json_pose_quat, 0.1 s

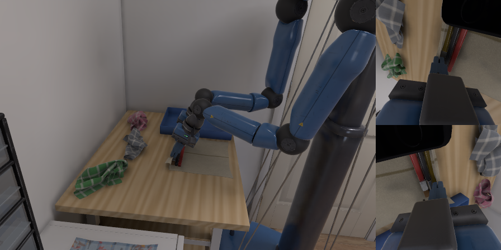R 482 -143 39, 42 -4 -90, 90 -9 43, 2. L 496 -12 41, 42 -4 -91, -90 9 -42, 2. Base. Camera 480 828 583, -3 -90 -44, -100 0 6
{"right": {"position": [0.482, -0.143, 0.039], "rotation": [0.163, 0.722, 0.656, 0.146], "gripper": 0.002}, "left": {"position": [0.496, -0.012, 0.041], "rotation": [0.147, -0.655, 0.724, -0.158], "gripper": 0.002}, "base": [0.000, 0.000, 0.000]}

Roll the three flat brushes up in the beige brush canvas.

{"right": {"position": [0.473, -0.141, 0.040], "rotation": [0.196, 0.715, 0.648, 0.177], "gripper": 0.000}, "left": {"position": [0.487, -0.011, 0.041], "rotation": [0.177, -0.648, 0.716, -0.192], "gripper": 0.000}}
